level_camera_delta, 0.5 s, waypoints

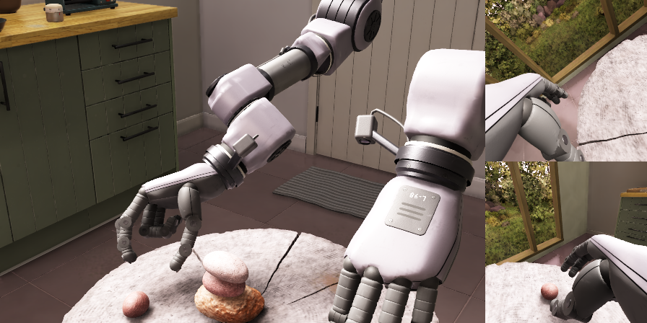R -116 395 630, -20 76 -62, -98 -12 17, 46, tips 15 16 124, 23 77 125, 5 78 125, -11 40 66, -27 38 60. L 115 336 415, 0 100 0, 60 0 80, 96, tips 15 12 123, 26 -105 124, 5 -106 125, -16 -106 122, -40 -102 103. Camera 1253, 0 39 92, 100 0 0

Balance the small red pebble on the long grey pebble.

R483537466500500500501t500500500i500500500m500500500r500499500l500500500 L500500500
